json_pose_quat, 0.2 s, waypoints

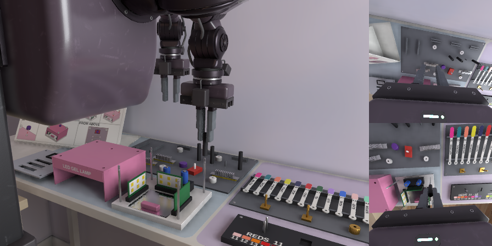R 369 -76 155, 0 0 -100, 11 -99 0, 11. L 555 158 188, 0 -1 -100, 15 -99 1, 26. Base. Camera -236 -415 375, 81 53 -27, 55 -83 1
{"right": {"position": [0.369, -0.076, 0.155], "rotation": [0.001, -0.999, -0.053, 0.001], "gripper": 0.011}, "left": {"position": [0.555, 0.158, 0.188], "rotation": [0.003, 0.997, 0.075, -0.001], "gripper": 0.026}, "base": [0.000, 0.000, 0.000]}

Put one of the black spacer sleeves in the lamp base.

{"right": {"position": [0.368, -0.076, 0.148], "gripper": 0.000}, "left": {"position": [0.555, 0.159, 0.188]}}
